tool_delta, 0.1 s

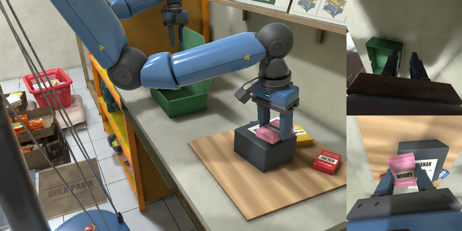R 222 407 640, 12 99 8, -60 1 80, 50. L -6 358 1267, 1 97 -22, 93 7 36, 31. Base. Camera 1401, -3 48 87, 100 6 0

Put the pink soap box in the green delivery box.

R500564501499501505499 L500500500 B500500500
